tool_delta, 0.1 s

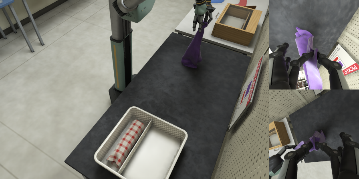R 463 713 1196, 38 92 1, -69 29 -67, 2, tips 0 -11 143, 23 78 145, 0 8 144, -23 77 145. L 539 829 1366, 5 89 -45, 88 -26 -41, 0, tips 0 10 146, 23 -77 145, 0 -7 147, -23 -78 145. Base. Camera 1147, 0 76 65, 100 0 0

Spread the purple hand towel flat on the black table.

R527516491498507517498t500509496i500500500m500486493r500500500 L472527480495508502500t500486493i500500500m500521491r500500500 B500500500
